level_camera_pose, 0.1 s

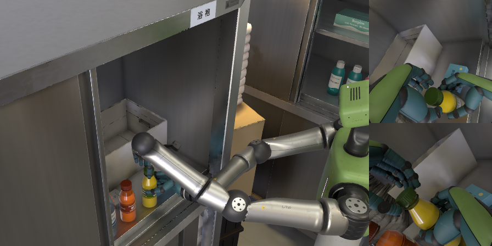R -97 1027 1059, -96 24 -13, -14 0 99, 44, tips 14 15 124, 21 73 125, 4 75 126, -12 76 122, -28 71 109. L -93 951 1063, 0 100 0, 10 0 -100, 48, tips 16 -14 124, 20 -77 126, 4 -77 125, -12 -77 121, -28 -78 109. Camera 2151, 2 58 82, 100 -3 0
R476757515404524487486500599044t500500500i500500500m500500500r500500500l500500500 L477738516500600500510500400048t500500500i500500500m500500500r500500500l500500500

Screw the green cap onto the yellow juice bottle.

R476757515404524487486500599029t498535490i500481495m500490498r500495499l500499500 L477738516500600500522500402046t500498500i501500500r500499500l500499500
